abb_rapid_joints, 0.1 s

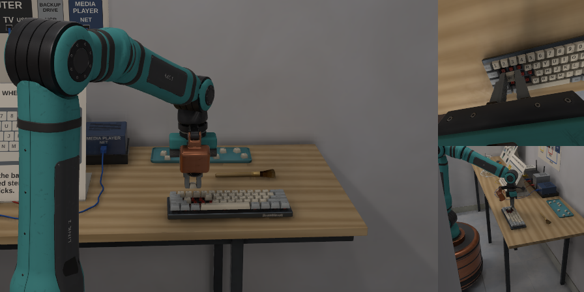R joints -18 0 114 0 66 151, 601 178 826, 0 0 -100, 74 -67 0, 17. Base. Camera -563 -982 1486, 69 64 -33, 68 -73 1
MoveAbsJ [-18.4,0.2,113.9,-0.3,65.9,150.8], vmax, fine, tool0;
g_MoveTo 16.9;
Set_base [0.0,0.0,0.0];

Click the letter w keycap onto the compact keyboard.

MoveAbsJ [-18.4,0.3,113.9,-0.2,65.7,150.8], vmax, fine, tool0;
g_MoveTo 11.4;
